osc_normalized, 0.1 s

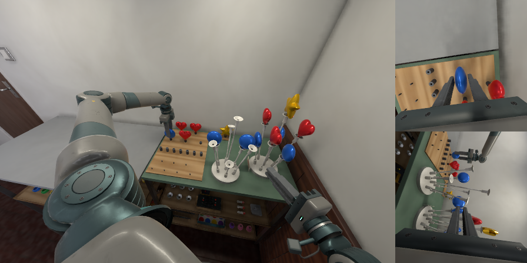R 500 86 239, 52 84 -12, 7 10 99, 9. L 470 719 73, -1 0 -100, 81 59 -1, 43. Base. Head 46 38. Camera 113 66 651, 54 57 -62, 72 -69 0

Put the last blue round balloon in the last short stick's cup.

[0.000, 0.000, 0.000, 0.000, 0.000, 0.000, 0.85, 0.000, 0.000, 0.000, 0.000, 0.000, 0.000, 0.33, 0.000, 0.000, 0.000, 0.000, 0.000]
